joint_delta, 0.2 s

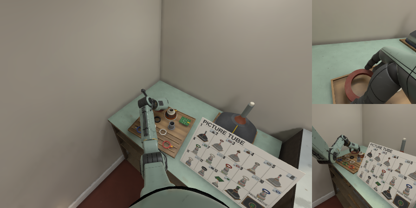R joints -33 32 67 -35 -69 96, 753 320 57, 37 33 -87, 66 -75 0, 64, tips 19 -1 149, 20 111 150, 8 53 76, -13 50 68. Torso joints 598. Base. Camera 103 36 819, 62 30 -72, 43 -90 0

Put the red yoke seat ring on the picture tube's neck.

R550465610567487371485t500512501i501489501m500500500r500501499 B500500500
